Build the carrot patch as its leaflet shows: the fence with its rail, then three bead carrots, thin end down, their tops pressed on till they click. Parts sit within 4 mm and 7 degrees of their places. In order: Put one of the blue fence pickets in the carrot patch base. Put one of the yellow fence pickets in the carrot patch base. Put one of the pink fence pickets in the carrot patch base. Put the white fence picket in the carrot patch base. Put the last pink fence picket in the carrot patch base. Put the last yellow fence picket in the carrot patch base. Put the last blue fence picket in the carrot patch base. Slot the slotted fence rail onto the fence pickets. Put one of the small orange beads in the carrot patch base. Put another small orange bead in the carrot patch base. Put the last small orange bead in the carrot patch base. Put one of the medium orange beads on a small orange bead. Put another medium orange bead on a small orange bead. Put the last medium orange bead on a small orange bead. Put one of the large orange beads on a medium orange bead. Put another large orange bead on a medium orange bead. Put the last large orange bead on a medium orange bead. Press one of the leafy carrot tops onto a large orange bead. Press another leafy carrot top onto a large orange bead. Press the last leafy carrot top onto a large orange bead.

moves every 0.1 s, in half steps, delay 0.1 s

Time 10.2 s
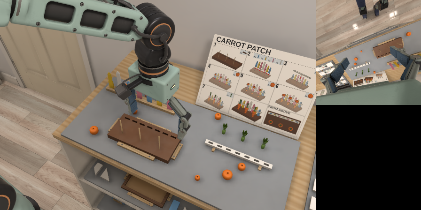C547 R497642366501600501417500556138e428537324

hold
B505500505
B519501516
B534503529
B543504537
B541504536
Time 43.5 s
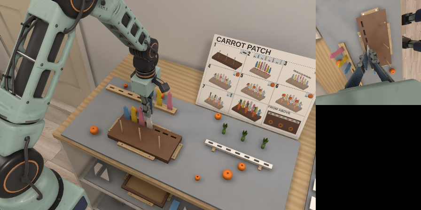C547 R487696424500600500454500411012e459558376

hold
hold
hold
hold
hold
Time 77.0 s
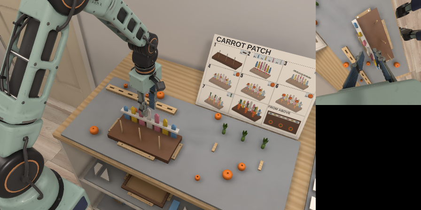C547 R487689424500600501435501424034e457555374

R500456508500538500500
R499458516498536500500
R498462528498534500500
R498488545500536500500
R496520554500536500500
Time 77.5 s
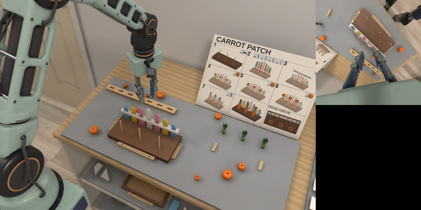C547 R487678429500600501413500451034e450551372

R497540561498538500500
R496542565500538500500
R496542563502538500500
R496542563500538498500
R496542563500538498500
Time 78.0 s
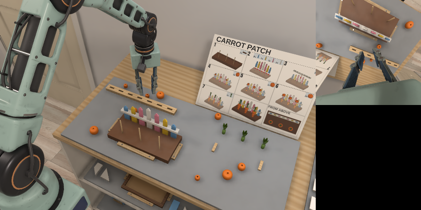C547 R485687444499600500402499482034e451562386

R494542564502536498500
R496542563502538500500
R497542561500538500500
R495544558500538498500
R497546553502536498500
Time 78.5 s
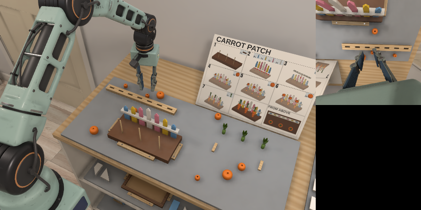C547 R484699463500600499402500522034e449578400

R498552538502534498500
R499554524502532500500
R499542512502520500500
R502524502
R500512498
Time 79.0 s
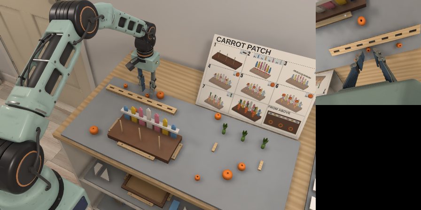C547 R483712471499600500411500546034e448593407

hold
hold
hold
R501514504
R500528508e495528511
R501530506
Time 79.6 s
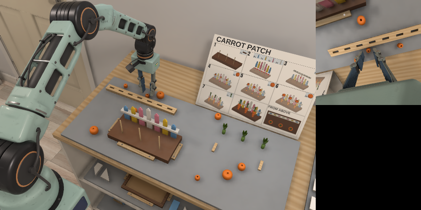C547 R483714471500600500411500546034e449594408

R499524504
R500514500
hold
R500500500
R500500500
